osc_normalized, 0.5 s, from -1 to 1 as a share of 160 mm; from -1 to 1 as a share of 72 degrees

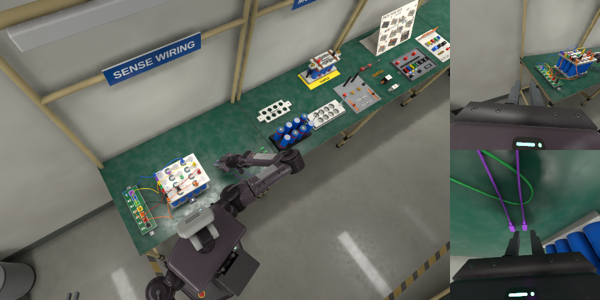R 308 -437 40, 54 13 -83, -22 98 0, 21. L 345 468 295, 67 -66 -34, -70 -71 0, 19. Base. Camera -23 82 1560, 21 -37 -91, -79 -62 7

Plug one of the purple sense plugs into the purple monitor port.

[-0.002, 0.002, -0.121, 0.000, 0.000, 0.000, 0.99, 0.002, -0.002, 0.000, 0.000, 0.000, 0.000, 0.66, 0.000, 0.000, 0.000]
